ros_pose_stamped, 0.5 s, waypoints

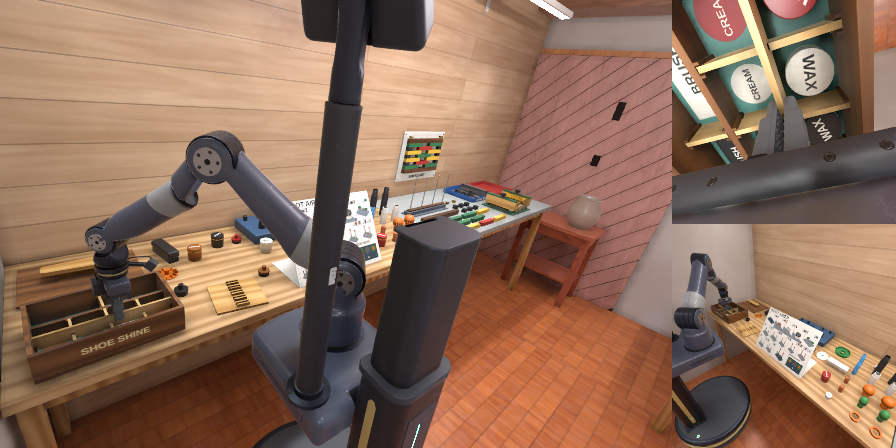R 421 413 65, 1 2 -100, -100 -7 -1, 5. Base. Camera -440 472 688, 69 -61 -39, -61 -78 12
pose: {position: {x: 0.4209, y: 0.4131, z: 0.0654}, orientation: {x: -0.733, y: 0.681, z: 0.004, w: 0.009}}
gripper: {position: 0.0047}
base: {forward: 0.0000, left: 0.0000, turn_left: 0.000}

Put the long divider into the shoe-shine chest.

pose: {position: {x: 0.4200, y: 0.4136, z: 0.0619}, orientation: {x: -0.733, y: 0.681, z: 0.003, w: 0.005}}
gripper: {position: 0.0002}
base: {forward: 0.0000, left: -0.0002, turn_left: 0.000}
